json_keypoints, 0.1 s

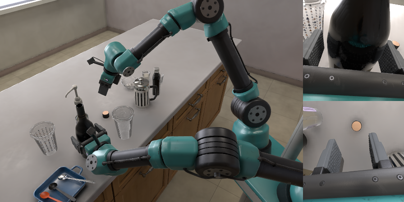R 569 -553 173, 31 -20 -93, -57 -82 -1, 50. L 705 -365 108, 34 -94 0, -94 -34 0, 94. Camera 740 334 783, -33 -72 -61, -91 41 1
{"right": {"points": [532.2, -529.1, 284.3, 589.4, -524.8, 173.2, 549.2, -581.9, 172.3]}, "left": {"points": [664.7, -252.0, 109.0, 651.3, -384.1, 108.6, 758.7, -345.9, 108.2]}}

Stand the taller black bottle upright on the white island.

{"right": {"points": [532.4, -529.2, 284.4, 589.5, -524.8, 173.4, 549.3, -582.0, 172.5]}, "left": {"points": [662.3, -246.0, 109.1, 648.9, -378.2, 108.6, 756.3, -340.0, 108.3]}}
